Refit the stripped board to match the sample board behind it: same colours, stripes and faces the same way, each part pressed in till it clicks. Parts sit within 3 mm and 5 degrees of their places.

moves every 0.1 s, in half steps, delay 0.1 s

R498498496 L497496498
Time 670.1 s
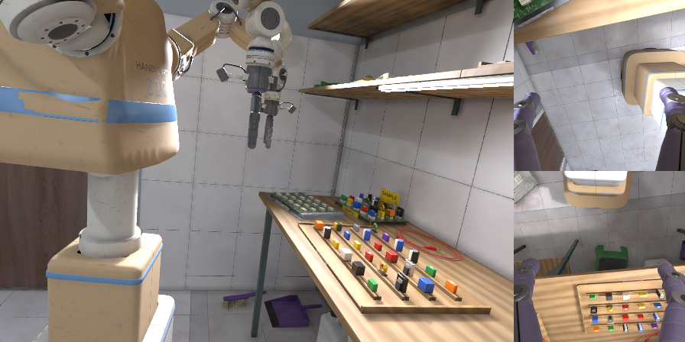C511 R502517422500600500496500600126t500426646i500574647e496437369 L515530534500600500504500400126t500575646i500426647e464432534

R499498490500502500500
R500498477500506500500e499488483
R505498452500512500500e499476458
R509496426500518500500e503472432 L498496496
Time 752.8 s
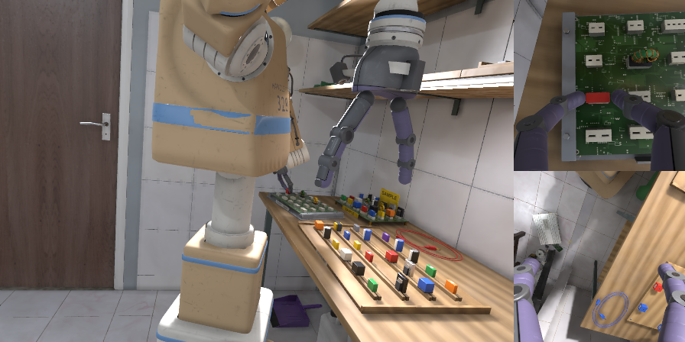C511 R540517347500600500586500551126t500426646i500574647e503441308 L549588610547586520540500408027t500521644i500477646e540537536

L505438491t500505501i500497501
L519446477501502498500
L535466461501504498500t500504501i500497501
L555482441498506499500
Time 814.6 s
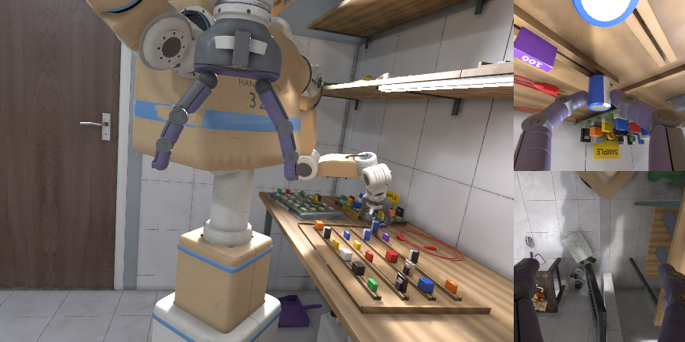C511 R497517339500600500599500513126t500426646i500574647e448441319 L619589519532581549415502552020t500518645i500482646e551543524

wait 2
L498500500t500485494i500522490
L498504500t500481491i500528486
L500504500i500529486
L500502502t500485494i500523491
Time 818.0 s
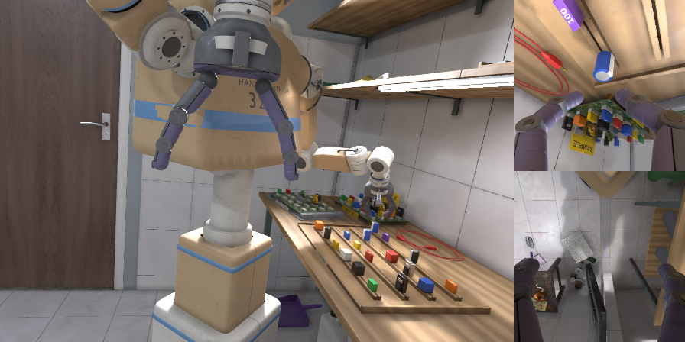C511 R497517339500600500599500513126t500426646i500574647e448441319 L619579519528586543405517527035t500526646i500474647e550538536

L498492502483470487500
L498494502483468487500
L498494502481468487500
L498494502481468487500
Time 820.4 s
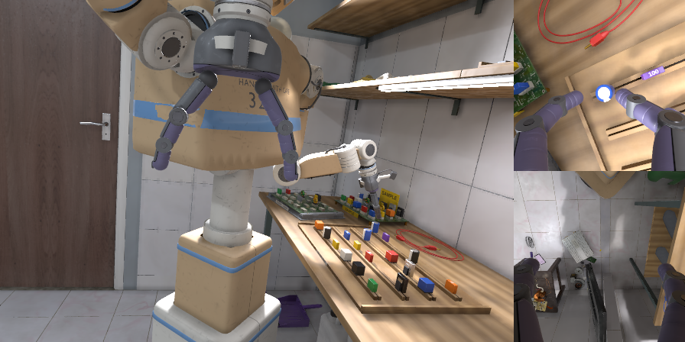C511 R497517339500600500599500513126t500426646i500574647e448441319 L619578520543590509483518403035t500526646i500475647e533548510

L498502504483470487500
L498502504481468487500
L498502502483470489500
L498502502489480493500
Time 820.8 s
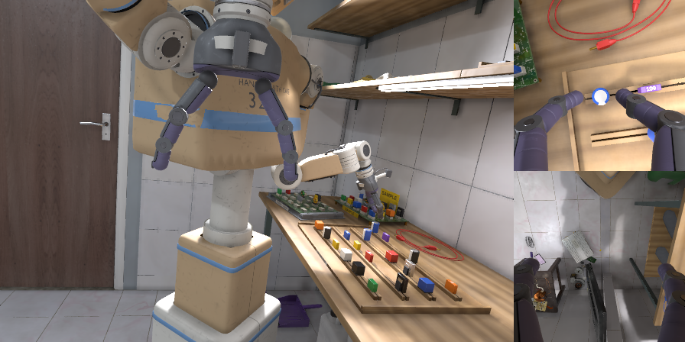C511 R497517339500600500599500513126t500426646i500574647e448441319 L619578520549587508506505400035t500526646i500475647e532549498

hold
hold
L498500504500500500500
hold
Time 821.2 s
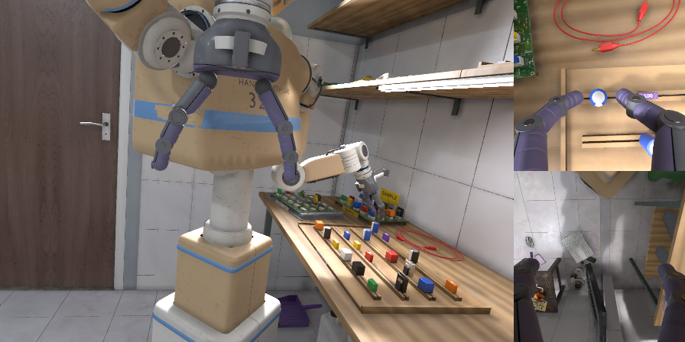C511 R497517339500600500599500513126t500426646i500574647e448441319 L619579520551586508515500401035t500526646i500475647e532549493

L500498502
L502498502 B499499500
L504498502 B498498500
L508498501 B497497501
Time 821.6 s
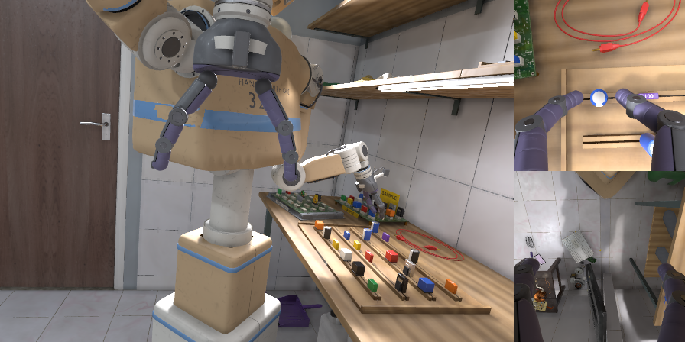C511 R497517339500600500599500513126t500426646i500574647e448441319 L619579520551586508515500401035t500526646i500475647e532549493

L510498501 B496497501
L514498501 B494496501
L518498501 B493495502
L520498500500502500500 B492493503
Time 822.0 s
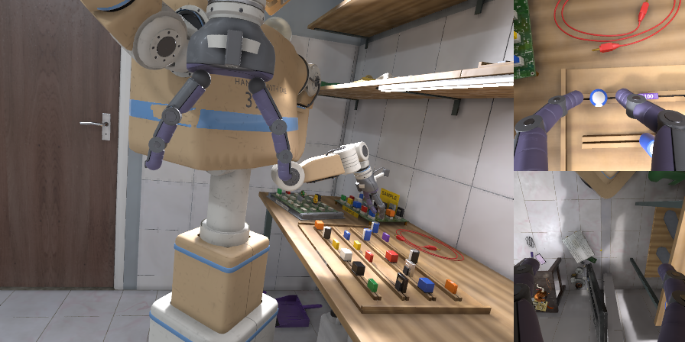C511 R495517339500600500599500513126t500426646i500574647e446441318 L619579520551586508515500401035t500526646i500475647e532549494

L522498498 B491493502
L526498498 B491492502
L528496500 B490492503
L530498500500502500500 B489491503
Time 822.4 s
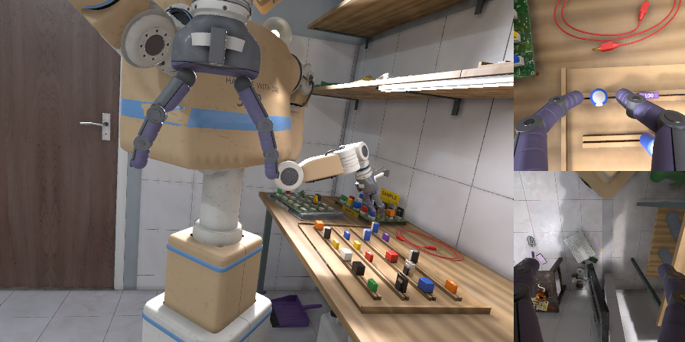C511 R491517339500600500599500514126t500426646i500574647e442441318 L619579520551586508515500401035t500526646i500475647e532549495

L530498500 B488490503
L532496500 B488490503
L534496498500502498500 B487490503
L536498498 B487489503
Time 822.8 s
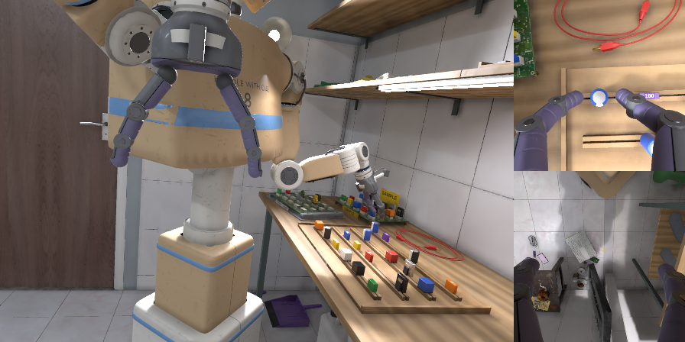C511 R486517338500600500599500514126t500426646i500574647e437441316 L619579520550586508515500401035t500526646i500475647e531548496

L536498498500502500500 B487489504
L534496500 B487489504
L536498500 B486489504
L534498500500502498500 B487489503
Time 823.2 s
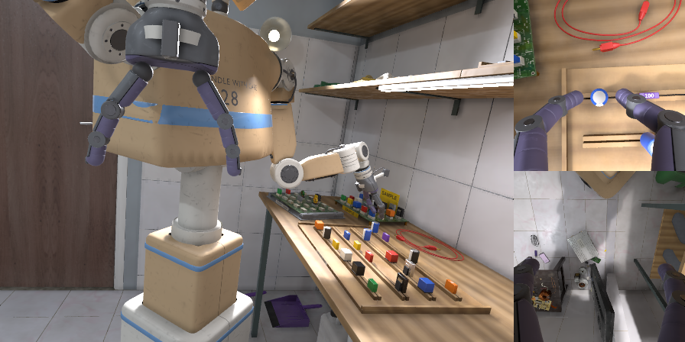C511 R480517337500600500599500515126t500426646i500574647e431441315 L619579520550586508515500401035t500526646i500475647e531547494

L536496498 B487490503
L536498498500502500500 B487490503
L532498499 B487490504
L528498501 B488490503
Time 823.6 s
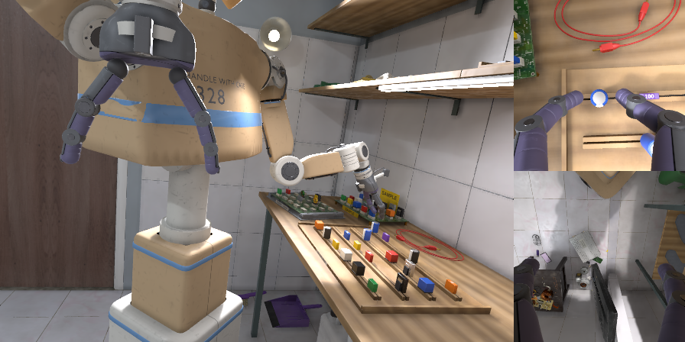C511 R474517336500600500599500516126t500426646i500574647e425441314 L619579520551586508515500401035t500526646i500475647e530545493

L530496499 B489490503
L526496499500502498500 B490492503
L526498499 B491493503
L524498501 B491493502
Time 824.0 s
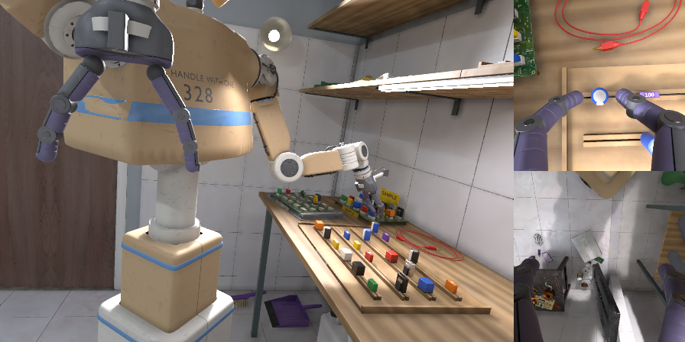C511 R469517335500600500598500517126t500426646i500574647e420441312 L618579520551586508515500401035t500526646i500475647e530542492

L520498501 B492493502
L516496500 B493494502
L514496500500502500500 B494495501
L510496500 B496496501
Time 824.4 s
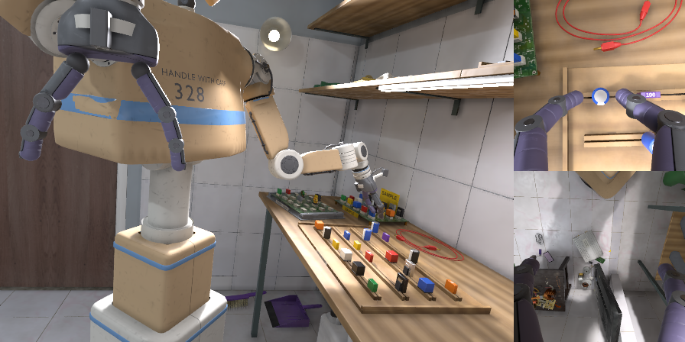C511 R465517335500600500598500518126t500426646i500574647e417441311 L618579520551586508515500401035t500526646i500475647e529540491

L506498500 B497498501
L506498500 B498499501
hold
hold
